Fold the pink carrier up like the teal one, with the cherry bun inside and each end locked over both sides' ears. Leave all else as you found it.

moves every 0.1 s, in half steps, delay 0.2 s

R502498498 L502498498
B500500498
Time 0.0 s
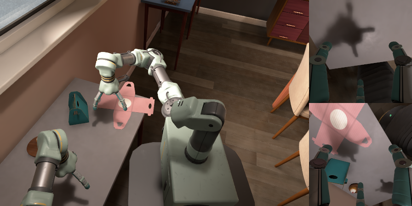C548 R463697426500600500503500400142t500418647i571541647m429541647e513663469 L435703335500600500497500600142t500582647i571459647m429459647e449644266

B500499491
B501498481
B502496472
B502495464
B502494455
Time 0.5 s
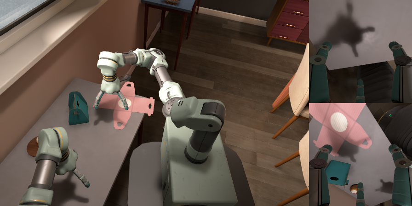C548 R467697429500600500499500400142t500418647i571541647m429541647e520663471 L435703340500600500501500600142t500582647i571459647m429459647e446644272

B502494447
B502493441
B502492435
B503491430
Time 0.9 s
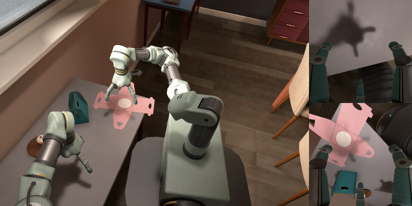C548 R481697443500600500485500401142t500418647i571541647m429541647e541663476 L437703358500600499515501599142t500582647i571459647m429459647e438644291

B503491425
B503490422
B503490420
B503490419
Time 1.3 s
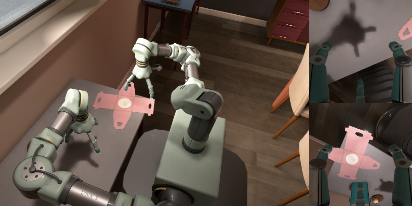C548 R507697458500600500464500407142t500418647i571541647m429541647e574663478 L446703385500600499536501593142t500582647i571459647m429459647e432644320

R502496496 B503490418
B503490419
B503490422
B503491425
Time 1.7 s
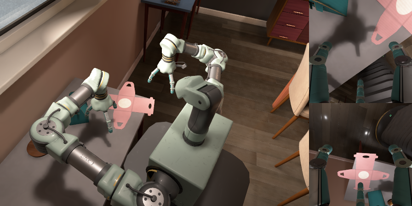C548 R539697469500600500442500418142t500418647i571541647m429541647e609663472 L462703413500600499557501582142t500582647i571459647m429459647e432644353

B503491429
B503492434
B502492440
B502493447
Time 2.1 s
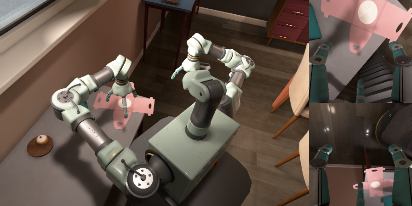C548 R570697471500600500426500433142t500418647i571541647m429541647e637663459 L482703434500600499574501567142t500582647i571459647m429459647e440644381

B502494455
B502496463
B501497471
B501498480
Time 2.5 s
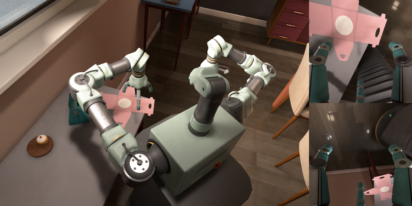C548 R591697469500600500416500445142t500418647i571541647m429541647e654663448 L499703446499600500584501555142t500582647i571459647m429459647e448644399

B500499489
hold
hold
hold
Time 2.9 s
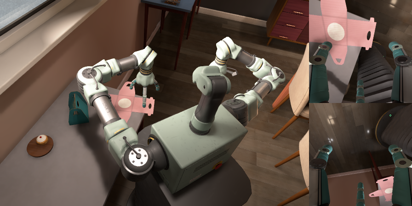C548 R598697467500600500414500450142t500418647i571541647m429541647e659663444 L504703449500600500586501550142t500582647i571459647m429459647e450644403

hold
hold
R474504500500494500500t500508500i493496500m507496500 L476496486t500495500i496503500m504503500
R444512505500488500500t500512500i490494500m510494500e459510541 L448494473
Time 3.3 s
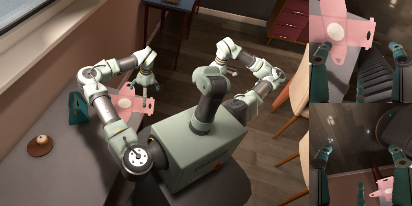C548 R597697467500600500414500450142t500418647i571541647m429541647e659663444 L504703449500600500586500551142t500582647i571459647m429459647e450644403

R410522509500480500500t500511500i490495500m510495500e429508561 L415492457502500502500t500495500i496502500m504502500
R390526514502476500500t500508499i496498499m504498499e415508567 L397492449t500497500i496502500m504502500
R380530516502472500500t500499501i497498501m503498501e399512569 L387490444500500504500t500497500
R378532516500472500500t500496500i498499500m501499500e395518563 L385492442t500499500i499500500m501500500
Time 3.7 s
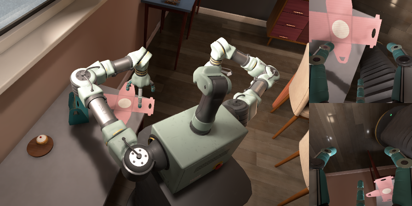C548 R586700469500600499419500442123t500430647i560535647m440535647e647665454 L493702444499600500586501550137t500576647i566462647m434462647e439643394

R378532516500472500500t500500499i498498500m502498500 L385490442500500504500t500497501i495503501m505503501
R376532516500472502500t500504499e387514550 L383492442t500499500i499500500m501500500
R376532516502472502500t500502500m501500500e387508542 L383494442t500498501i497502501m503502501
R376532516502472502500t500505501i494497501m506497501 L383496442500500502500t500500499i502499499m498499499
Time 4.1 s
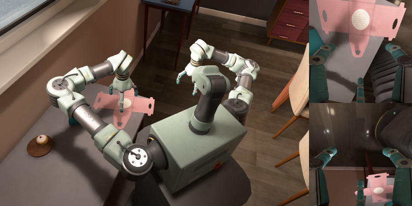C548 R563707473501600499431500428120t500430647i558533647m442533647e626667466 L471701433497600501586502550129t500573647i562464647m438464647e424641378

R376530516502472500500t500501500i498500500m502499500 L383496442502500504500
R376532516500470500500t500505500i494497500m506497500 L383500442
R376532518502470502500t500500499i503502499m497502499 L383498442500500504500
R376532518502472502500t500499500 L383498444500500504500
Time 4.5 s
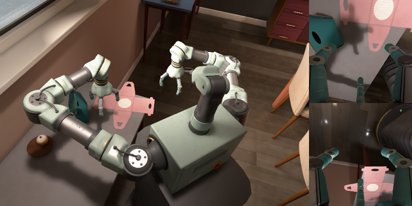C548 R539713477501600499445500416112t500434647i554532647m446531647e604669471 L448701423496600502586503550129t500573647i563464647m437464647e414641358

R378532518502472502500 L385500444500500504500
R378532516500472502500i502501500 L387506444
R378534516500472502500 L387516446500500504500
R378534518502472502500 L389528446
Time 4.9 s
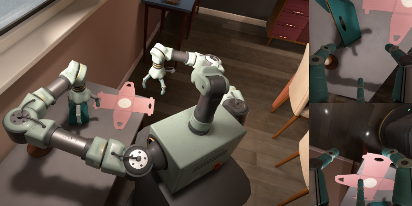C548 R515720481501600500463500407116t500434647i557533647m443533647e581670471 L426701412494600502586504550130t500573646i563463646m437463646e410641341

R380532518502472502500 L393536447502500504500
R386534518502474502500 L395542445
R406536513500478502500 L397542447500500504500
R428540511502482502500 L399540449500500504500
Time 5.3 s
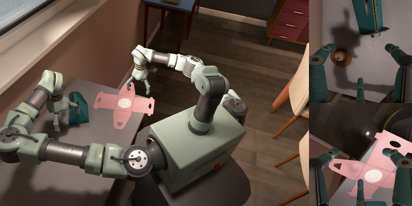C548 R491727484501600499480500402117t500434647i558533647m443533647e556671464 L404707403493600503586505550130t500573646i564463646m436463646e408646329

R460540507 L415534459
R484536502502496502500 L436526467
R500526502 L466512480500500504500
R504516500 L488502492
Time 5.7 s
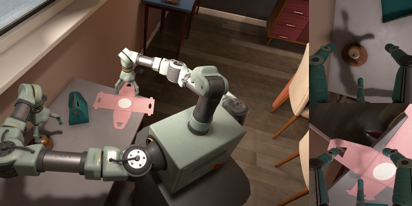C548 R478735486500600500490500400117t500434647i557533647m443533647e542673456 L385716394492600503586506550130t500573646i564463646m436463646e408650323

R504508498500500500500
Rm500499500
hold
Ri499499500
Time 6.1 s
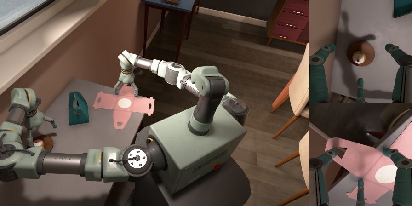C548 R478737487500600500491500400117t500434647i558534646m443533646e541673455 L382717392490599503586507550130t500573646i564463646m436463646e408650323

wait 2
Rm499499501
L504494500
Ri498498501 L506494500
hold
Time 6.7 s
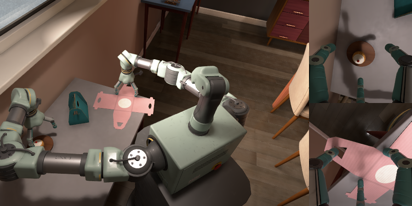C548 R478737486500600499491499400117t500434647i558534646m443533646e541673455 L382717392490599503586507550130t500573646i564463646m436463646e408650323

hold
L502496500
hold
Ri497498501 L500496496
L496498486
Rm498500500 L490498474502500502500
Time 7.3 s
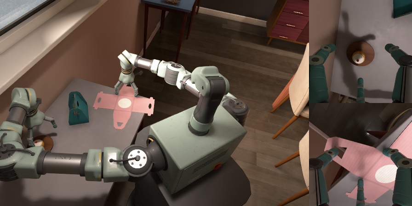C548 R477737486499600499491499400117t500434647i558533646m443533647e541673456 L382716392490599503586507550130t500573646i564463646m436463646e408650323

L486498466502500504500
L488498468
L494498482
Ri497498501
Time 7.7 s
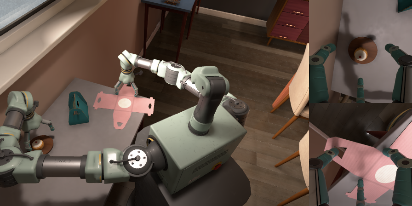C548 R478737486500600499491499400117t500434647i558533646m443533647e541673455 L380716387489599504586508550130t500573646i564463646m436463646e408651317

L502496500
L502496500
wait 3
Ri496497502 L500498498
hold
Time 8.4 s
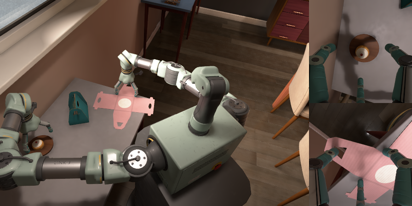C548 R478737486500600499491499400117t500434647i558533646m443533647e541673455 L379716386489599504586508550130t500573646i564463646m436463646e408651317

Ri496497501
hold
hold
R514508494502506500500 L502508500t500493500i495503500m505503500
R524508490502512500500 L502520498t500487500i489506500m511506500
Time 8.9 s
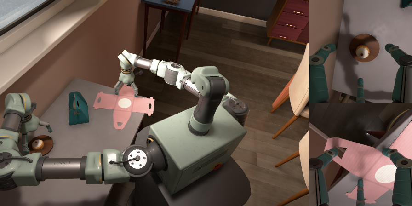C548 R478737486500600499491499400117t500434647i557533647m443533647e541673455 L379717386489599504586508550130t500573646i564463646m436463646e408651317

R538510481502520500500 L502534498i489506500m511506500
R548510475502524500500i501501501 L504540498t500493500i489506500m511506500
R554510473502526502500 L504544500t500496500i489506500m511506500
R554510471502526502500i509507500m502500500 L504542500t500497500i489506500m511506500
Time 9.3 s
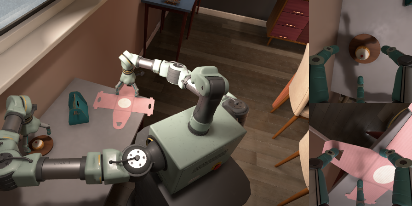C548 R481737485501600499483499402111t500434647i549527647m441533647e549675460 L379722385489599504586508550107t500561646i553469646m447469646e408653317

R548510473502524502500i512508500 L502536500t500495500i490506500m510506500
R538510475500520500500i515510499 L502528498t500492500i490506500m510506500
R526508484i517512498 L502518500t500491500i490506500m510506500
R514504488i519514498 L502510500t500491500i490506500m510506500
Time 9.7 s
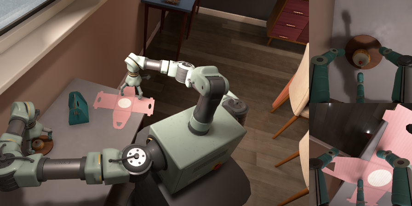C548 R489737481500600500467500405108t500434647i547525647m442533647e559677464 L379730386489599504586508550084t500556646i541476647m459476647e408656318

R508492494i516514497 L502504500t500488500i490506500m510506500
R506478496i505505499 Lt500488500i490506500m510506500
R504466498i495497501 Lt500488500i490506500m510506500
R502466498i493495501 L504496498t500488500
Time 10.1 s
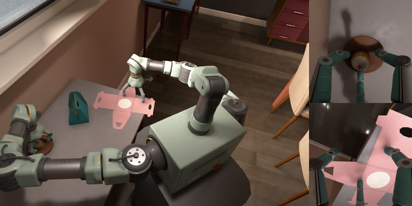C548 R491736479501600499464500407123t500434647i565538645m442533646e561677465 L379732386489599504586508550057t500543647i529483647m471483647e408657318

R502476498 Lt500488500i501499499m499499499
Ri497498500 Lt500499499i494502498m505502498
Lt500498498i489506496m511506496
L502496500m512508496
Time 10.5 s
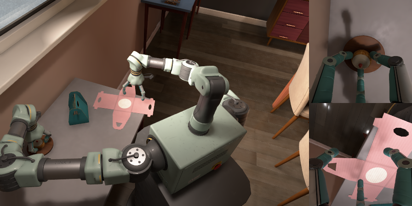C548 R491731479500600500464500407118t500434647i559534646m442533646e561675465 L379732386489599504586508550047t500532647i527484647m473484647e408657318

L502488500t500496499m510505497
L504478500i491503497
L504466500m509503497
L502456498
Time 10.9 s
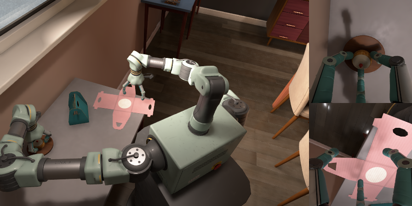C548 R491731479501600500464500407117t500434647i558534646m442533646e561674465 L379732386489599504586508550046t500535647i526487647m474486647e408656318

L502448498
L502450500
L504466500
hold
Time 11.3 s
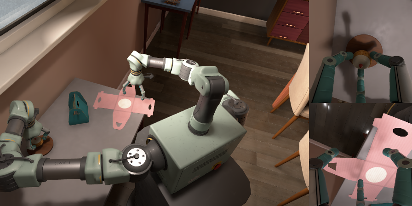C548 R491731479500600500464500407117t500434647i558534646m442533646e561674465 L379724385489599504586508550046t500534647i525486647m475486647e408654316

L502494498
L502496500
hold
hold
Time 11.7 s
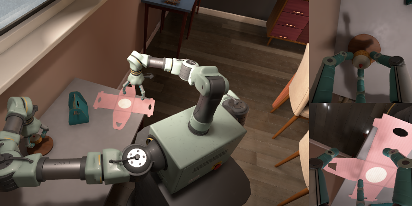C548 R491731479501600500464500407117t500434647i558534646m442533646e561674465 L379721385489599504586508550045t500534647i525486647m475486647e408653316

hold
R506496498
R506494498
hold
hold
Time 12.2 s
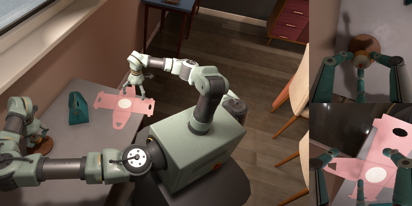C548 R492731479501600500464500407117t500434647i558534646m442533646e561674466 L379721386489599504586508550045t500534647i525486647m475486647e408653316

hold
R482502510500490502500
R462506523500478502500
R446514529500470500500
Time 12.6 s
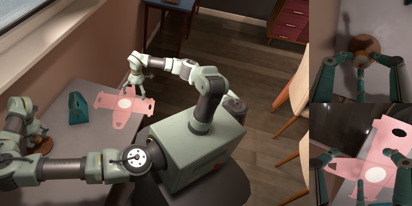C548 R491731479500600500466500406117t500434647i558534646m442533646e560674465 L379721386489599504586508550045t500534647i525486647m475486647e408653316

R444518531502468500500
R456522523502476500500
R474522514502484502500
R492518506
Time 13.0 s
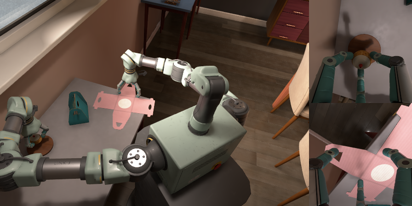C548 R480735485501600500484500401117t500434647i558534646m442533646e546673459 L379721386489599504586508550045t500534647i525486647m475486647e408653316

R502512502
R514506496500506500500
R524506488500512500500i500499501
R536504482502518500500
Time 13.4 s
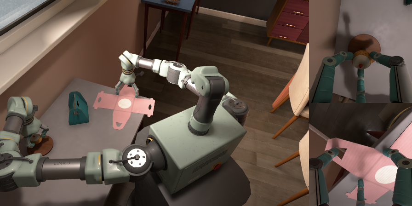C548 R479737486500600500487500401117t500434647i557533646m442534646e544673458 L379721386489599504586508550045t500534647i525486647m475486647e408653316

R546506477502520500500 L504496500
R550506475500522500500
R548506473500524500500i505503500
R542506475502522500500i506503500
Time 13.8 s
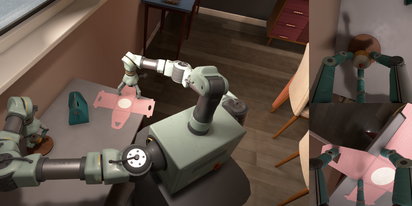C548 R486737482500600500475500403114t500434647i553531647m442533646e553675462 L379721386489599504586508550045t500534647i525486647m475486647e408653316

R534506480502516502500i506503499
R524504488500510502500i506504499
R514500492i507504499
R508488496i507505499
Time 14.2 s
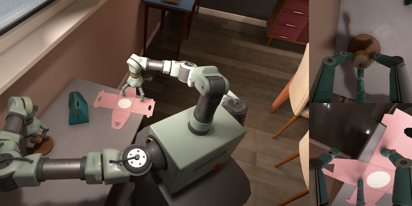C548 R491737479500600499465500406115t500434647i555531647m442533646e561677465 L379721386489599504586508550045t500534647i525486647m475486647e408653316

R504474496
R502464498502500500500i498500500
R502466498i496498500
R504478498
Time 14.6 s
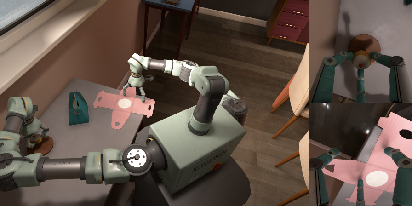C548 R492734479500600500464500407120t500434647i561535646m442533646e562675466 L379721386489599504586508550045t500534647i525486647m475486647e408653316

R504488500
hold
hold
hold
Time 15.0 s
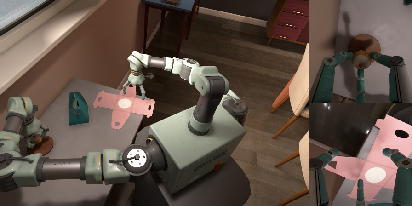C548 R492731479500600500464500407117t500434647i558533646m442533646e562674466 L379721386489599504586508550045t500534647i525486647m475486647e408653316

R488500528504492500500 Lt500495498
R475502560510484498500
R463504583514476498500
R461506589514474496500
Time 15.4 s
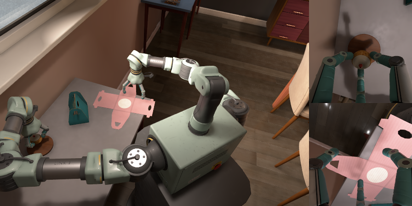C548 R490731484501600502469502405117t500434647i558533646m442533646e558672465 L379721386489599504586508550045t500534646i525486647m475486647e408653316

R467512576512480498500
R479518554508488498500
R492524528506494500500
R500522510
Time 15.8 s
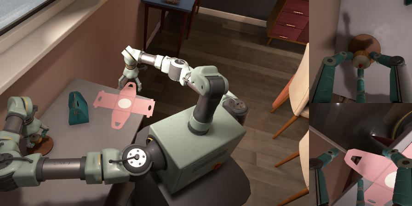C548 R483734499502600509482509402117t500434647i558533646m442533646e543670457 L379721386489599504586508550045t500534646i525486647m475486647e408653316

R508516500
R512508494
R518502492
R526498490
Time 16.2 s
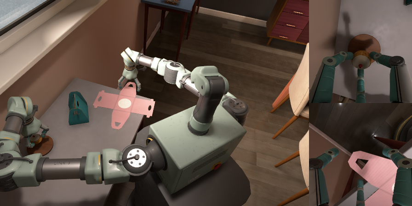C548 R483738500502599511483511402117t500434647i558533646m442533646e541672456 L379721386489599504586508550045t500534646i525486647m475486647e408653316

R532496488
R538496487
R540498485
R540498485
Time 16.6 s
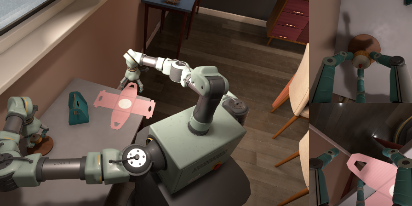C548 R488738499502599511483511402117t500434647i558533646m442533646e550673461 L379721386489599504586508550045t500534646i525486647m475486647e408653316

R536498486
R532498488
R524498492
R518496494
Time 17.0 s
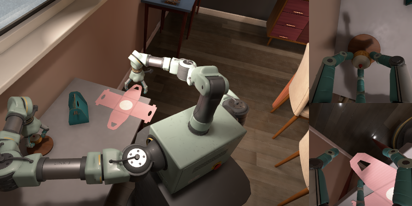C548 R494738496502599511483511402117t500434647i558533646m442533646e559674465 L379721386489599504586508550045t500534646i525486647m475486647e408653316

R508494498
R500488500
R496474500
R498460496
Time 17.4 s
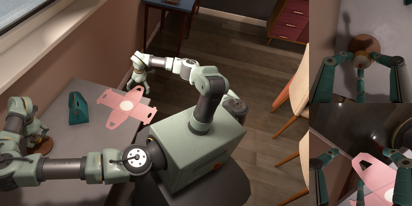C548 R496737496502599511483511402117t500434647i558533646m442533646e561673466 L379721386489599504586508550045t500534646i525486647m475486647e408653316

R502462494
hold
hold
hold
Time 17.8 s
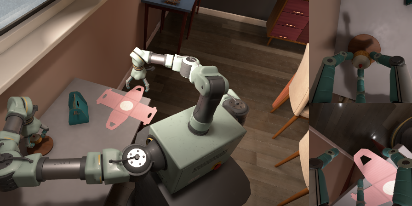C548 R495732495502599511483511402117t500434647i558533646m442533646e561670467 L379721386489599504586508550045t500534646i525486647m475486647e408653316

R502498500
B503496495
B509490487
B513486483
B511490487
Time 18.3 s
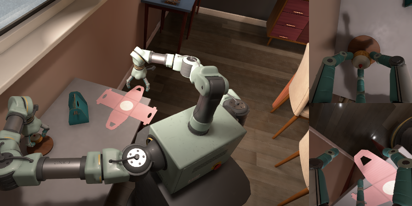C548 R498731498502599511481512402117t500434647i558533646m442533646e564670469 L380721390489599505587507549045t500534646i525486647m475486647e408653321

hold
hold
hold
hold
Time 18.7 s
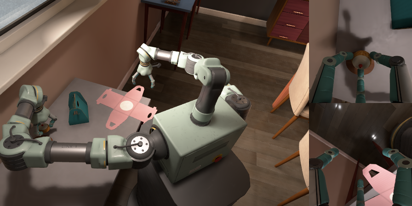C548 R503732505502599510479510403117t500434647i558533646m442533646e568670472 L383721400489599504588508547045t500534646i525486647m475486647e409653328

hold
hold
hold
hold
